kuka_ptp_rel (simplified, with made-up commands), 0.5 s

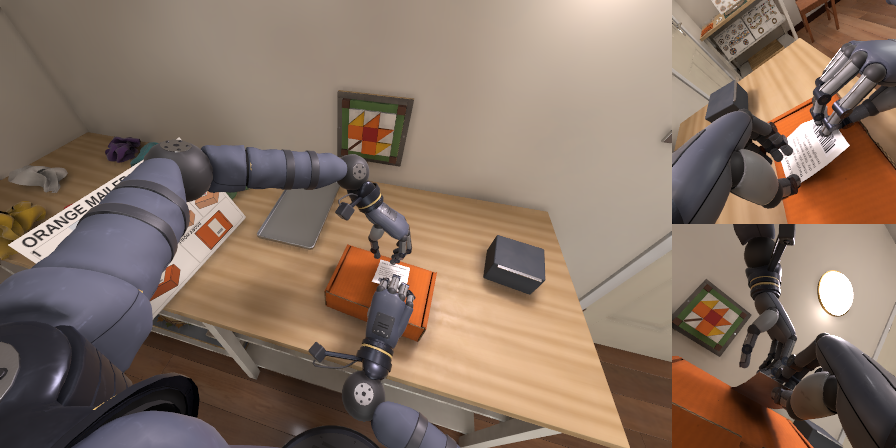R joints 12 12 -73 100 -84 -74 90, 458 34 124, 88 -2 -47, 47 -1 88, 0, tips 16 41 124, 22 51 125, 5 53 124, -12 47 121, -27 50 110. L joints 82 32 -101 80 122 -53 -53, 528 60 130, -14 -2 -99, -4 100 -1, 24, tips 15 -27 124, 21 -66 125, 4 -66 125, -13 -67 122, -27 -70 110. Torso joints 768. Base. Camera 124 29 659, 63 25 -73, 37 -93 0

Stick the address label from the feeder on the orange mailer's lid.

R: PTP_REL {A1 -0.57, A2 0.11, A3 -0.45, A4 -1.51, A5 -1.07, A6 -0.33, A7 1.92}
L: PTP_REL {A1 -4.99, A2 -4.55, A3 -0.18, A4 -3.12, A5 -3.06, A6 1.80, A7 -1.00}
L: GRIP(24.0)
